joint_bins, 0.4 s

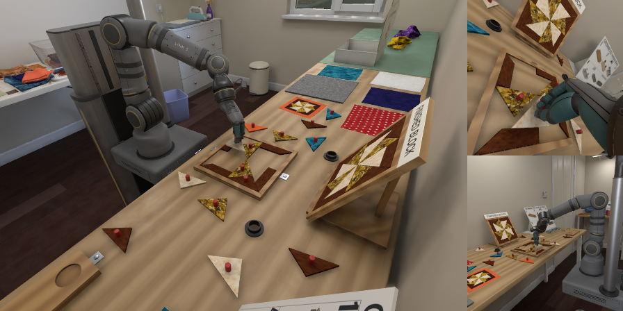R joints -4 -10 17 124 -37 50 77, 419 63 58, 0 0 -100, 82 -57 0, 4, tips 13 31 105, 18 46 105, 3 49 105. Torso joints 357. Base. Camera 782 -443 462, -48 64 -60, 82 57 -5

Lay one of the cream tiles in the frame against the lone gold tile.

129 137 134 130 112 127 146 0 127 129 128 128 128 128 128 128 128 128 128 128 128
